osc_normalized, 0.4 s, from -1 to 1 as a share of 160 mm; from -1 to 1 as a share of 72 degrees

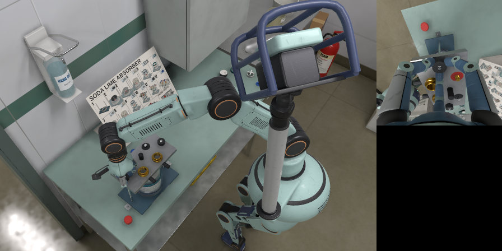R 354 477 222, 0 0 -100, 76 -65 0, 22, tips 0 -18 146, 16 10 146, -17 10 146. Base. Camera -167 767 1283, 37 -47 -80, -78 -62 0

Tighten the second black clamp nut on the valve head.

[-0.001, 0.000, -0.002, 0.004, -0.003, -0.662, 0.65, 0.000, 0.000, 0.000, 0.000, 0.000, 0.000, 0.000, 0.000, 0.000, 0.000, 0.000, 0.000]
